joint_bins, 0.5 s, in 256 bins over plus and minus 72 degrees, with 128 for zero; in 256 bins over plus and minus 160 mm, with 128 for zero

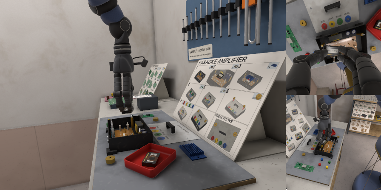R joints 138 19 -125 116 -55 34 -52, 649 -28 124, 0 1 -100, -58 -82 -1, 28, tips 0 -28 177, 15 23 178, -15 23 179. Torso joints 450. Base. Camera 419 -614 252, 45 88 -16, 88 -46 -7

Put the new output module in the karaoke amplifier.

130 133 123 138 132 122 98 22 128 128 128 128 128 128 128 128 128 128 128 128 128
